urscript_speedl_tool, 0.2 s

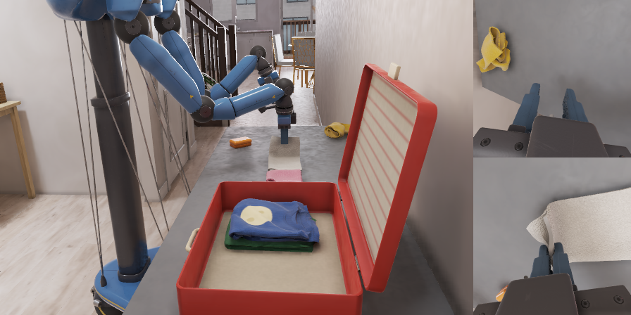R 171 495 1639, 2 98 21, -11 21 -97, 9. L 170 388 1940, 37 93 -5, -92 37 11, 36. Base. Camera 574, -1 32 95, 100 4 0

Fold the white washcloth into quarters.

speedl(in_tool([0.001, 0.108, -0.062, 0.25, 0.02, 0.00]), a=5) # right
rq_move(240) # right
speedl(in_tool([0.000, 0.000, 0.000, 0.00, 0.00, 0.00]), a=5) # left
rq_move(158) # left
set_base([0.000, 0.000, 0.00])
